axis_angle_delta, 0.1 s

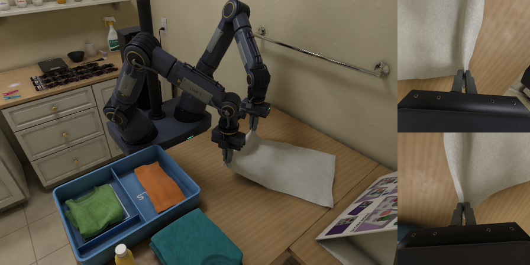R 479 17 87, 4 1 -100, 94 34 4, 6. L 399 237 86, 4 1 -100, -94 -34 -5, 6. Base. Camera 966 -480 733, -64 48 -61, 60 80 0

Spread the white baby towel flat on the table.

right position: 0.3 -0.2 2.3; rotation: 0.36 -0.83 -0.43 2.2; gripper: 0.7
left position: 0.7 -0.1 2.3; rotation: 0.35 -0.83 -0.43 2.1; gripper: 0.7
base: 0.0 0.0 0.0
